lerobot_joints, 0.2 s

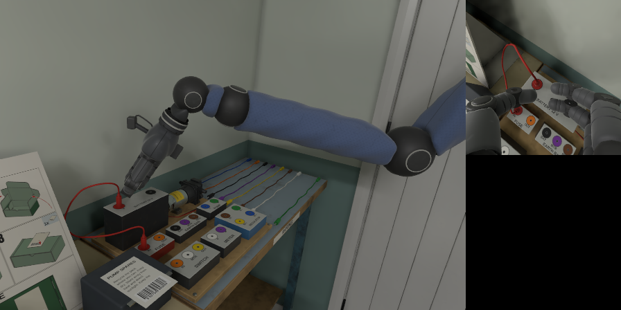R joints 36 -2 -11 70 -14 -74 106, 1060 -74 970, 50 8 -86, 16 -99 0, 20, tips 0 -22 159, 15 21 161, -15 20 160. Torso joints 933. Base. Camera 742 553 1304, 13 -94 -33, -98 -16 8
{"j1.pos": 35.9, "j2.pos": -1.7, "j3.pos": -10.7, "j4.pos": 69.7, "j5.pos": -14.1, "j6.pos": -74.4, "j7.pos": 106.1, "grip.pos": 13, "thumb_x.pos": 0.0, "thumb_y.pos": -22.3, "thumb_z.pos": 158.6, "index_x.pos": 15.2, "index_y.pos": 21.3, "index_z.pos": 160.5, "middle_x.pos": -15.2, "middle_y.pos": 20.2, "middle_z.pos": 160.1, "t1.pos": 933.0, "forward.pos": 0.0, "left.pos": 0.0, "turn_left.pos": 0.0}

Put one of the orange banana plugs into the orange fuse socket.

{"j1.pos": 33.9, "j2.pos": -0.7, "j3.pos": -8.9, "j4.pos": 74.1, "j5.pos": -9.1, "j6.pos": -77.9, "j7.pos": 109.6, "grip.pos": 14, "thumb_x.pos": 0.0, "thumb_y.pos": -22.3, "thumb_z.pos": 159.3, "index_x.pos": 15.2, "index_y.pos": 21.0, "index_z.pos": 160.6, "middle_x.pos": -15.2, "middle_y.pos": 20.3, "middle_z.pos": 160.1, "t1.pos": 933.1, "forward.pos": 0.0, "left.pos": 0.0, "turn_left.pos": 0.0}
